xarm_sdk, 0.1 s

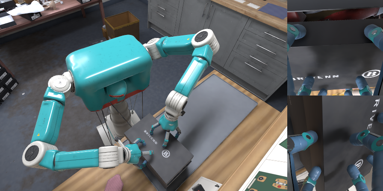R 493 -62 175, 2 66 -75, 54 62 56, 60, tips 0 -39 123, 34 0 123, 0 35 123, -40 0 123. L 471 58 181, 14 -26 -95, 61 78 -13, 101, tips 0 57 123, 57 0 123, 0 -57 124, -56 0 123. Base. Camera 700 -189 925, -52 30 -80, 50 86 0
right.set_servo_cartesian([492.7, -62.1, 175.1, 143.2, -20.1, 153.4])
right.set_gripper_position(407)
right.move_thumb(0.0, -39.1, 122.9)
right.move_index(34.4, 0.0, 122.6)
right.move_middle(0.0, 34.7, 122.5)
right.move_ring(-39.9, 0.0, 122.7)
left.set_servo_cartesian([471.2, 58.4, 180.5, -172.5, 15.8, 144.3])
left.set_gripper_position(678)
left.move_thumb(0.0, 57.3, 123.1)
left.move_index(57.2, 0.0, 123.2)
left.move_middle(0.0, -56.7, 123.5)
left.move_ring(-56.2, 0.0, 123.2)
base.move(0.0, 0.0, 0.0)

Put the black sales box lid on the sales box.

right.set_servo_cartesian([491.6, -58.2, 168.5, 142.6, -20.4, 153.9])
right.set_gripper_position(391)
right.move_thumb(0.0, -35.7, 122.4)
right.move_index(32.8, 0.0, 122.1)
right.move_middle(0.0, 33.2, 122.0)
right.move_ring(-34.5, 0.0, 122.3)
left.set_servo_cartesian([472.4, 55.2, 173.9, -172.1, 16.4, 143.9])
left.set_gripper_position(574)
left.move_thumb(0.0, 48.3, 124.1)
left.move_index(50.9, 0.0, 123.8)
left.move_middle(0.0, -57.1, 123.5)
left.move_ring(-56.5, 0.0, 123.1)
base.move(0.2, 0.0, 0.0)
